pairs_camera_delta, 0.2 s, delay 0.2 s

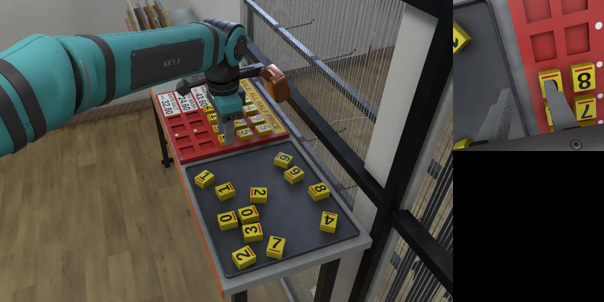R -2 -40 888, 4 76 65, -33 -61 72, 37. Camera 606, -4 -76 -65

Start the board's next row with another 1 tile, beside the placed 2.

position x=-3 y=+74 z=-81 rotation rx=-0.3 ry=-2.5 rz=-2.4
